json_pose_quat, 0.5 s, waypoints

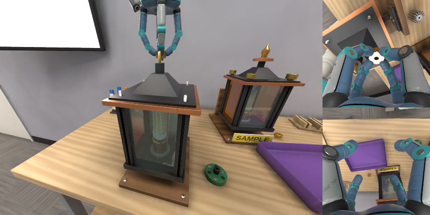R 274 -327 1096, 1 -1 -100, 76 65 0, 78, tips 0 -46 123, 45 0 123, 0 46 123, -46 0 123. L 455 70 1090, 0 0 -100, 97 24 0, 17, tips 0 15 122, 14 0 122, 0 -15 122, -16 0 122. Base. Head 10 24. Camera 167 16 1072, 90 16 -41, 18 -98 0
{"right": {"position": [0.274, -0.327, 1.096], "rotation": [0.006, 0.420, 0.908, -0.001], "gripper": 0.078, "thumb": [0.000, -0.046, 0.123], "index": [0.045, 0.000, 0.123], "middle": [0.000, 0.046, 0.123], "ring": [-0.046, 0.000, 0.123]}, "left": {"position": [0.455, 0.070, 1.090], "rotation": [0.000, 0.617, 0.787, 0.001], "gripper": 0.017, "thumb": [0.000, 0.015, 0.122], "index": [0.014, 0.000, 0.122], "middle": [0.000, -0.015, 0.122], "ring": [-0.016, 0.000, 0.122]}, "base": [0.000, 0.000, 0.000], "head": [0.178, 0.422]}

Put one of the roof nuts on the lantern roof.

{"right": {"position": [0.275, -0.327, 1.096], "thumb": [0.000, -0.045, 0.123], "index": [0.046, 0.000, 0.123], "middle": [0.000, 0.047, 0.123]}, "left": {"position": [0.456, -0.003, 1.062], "rotation": [-0.001, 0.731, 0.683, -0.001], "gripper": 0.002, "thumb": [0.000, -0.015, 0.099], "index": [-0.024, 0.000, 0.085], "middle": [0.000, 0.024, 0.084], "ring": [0.024, 0.000, 0.084]}, "base": [0.000, 0.000, 0.001], "head": [0.177, 0.422]}
